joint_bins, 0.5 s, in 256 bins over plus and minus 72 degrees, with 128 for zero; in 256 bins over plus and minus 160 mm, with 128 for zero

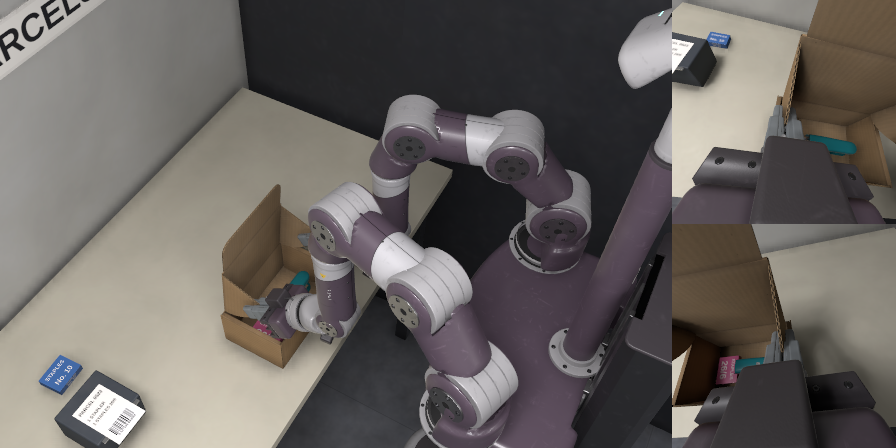R joints -18 38 36 108 17 -59 0, 516 -96 160, 83 2 -55, 3 -100 1, 6. L joints -17 38 36 110 16 -61 2, 513 111 163, 84 1 -54, 1 -100 0, 6. Torso joints 778. Base. Camera -23 728 1395, 32 -55 -77, -87 -49 0

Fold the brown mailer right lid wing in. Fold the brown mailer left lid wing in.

118 157 137 112 141 77 140 0 117 154 144 107 143 78 140 0 127 128 128 128
